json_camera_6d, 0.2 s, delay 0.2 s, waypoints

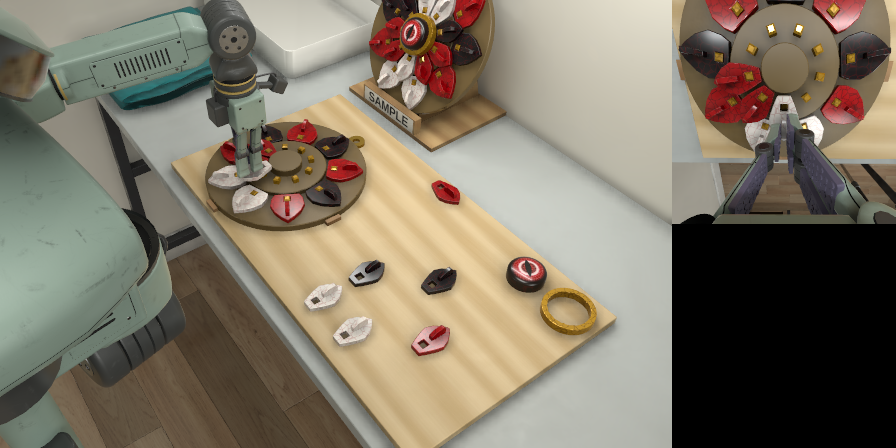R -150 -104 1112, 1 71 71, 57 58 -59, 6. Base. Camera 787, -2 -71 -71
{"arm": {"position": [-0.150, -0.104, 1.112], "rotation": [0.823, -0.409, 0.395, 0.568, 0.576, -0.588], "gripper": 0.006}, "base": [0.000, 0.000, 0.000]}

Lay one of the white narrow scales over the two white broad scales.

{"arm": {"position": [-0.150, -0.095, 1.121], "rotation": [0.820, -0.412, 0.398, 0.572, 0.574, -0.586], "gripper": 0.004}, "base": [0.000, 0.000, 0.000]}
